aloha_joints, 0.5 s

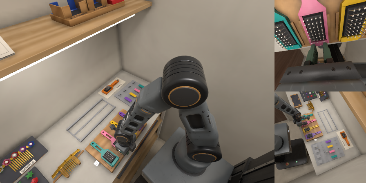R joints -34 20 138 2 23 23, 305 169 54, -2 0 -100, 17 -99 0, 20. Torso joints 493. Base. Camera 89 321 759, 47 -49 -73, -71 -70 1
[-0.596, 0.342, 2.411, 0.029, 0.402, 0.399, 0.21, 0.493, 0.000, 0.000, 0.000]

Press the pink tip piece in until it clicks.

[-0.596, 0.406, 2.399, 0.034, 0.352, 0.394, 0.21, 0.492, 0.000, 0.000, 0.000]
